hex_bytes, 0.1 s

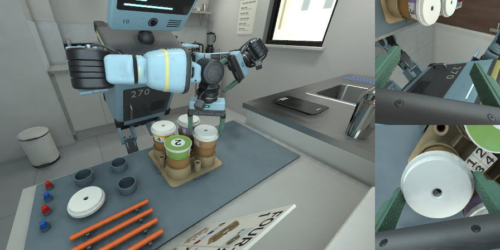R 66 303 508, 2 100 0, -99 2 13, 93. L 140 170 715, -77 54 -35, -54 -84 -10, 97. Base. Camera 446, 0 48 88, 100 -1 0

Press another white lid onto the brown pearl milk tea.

80080082980080080041F8008008008008008001F1800800800
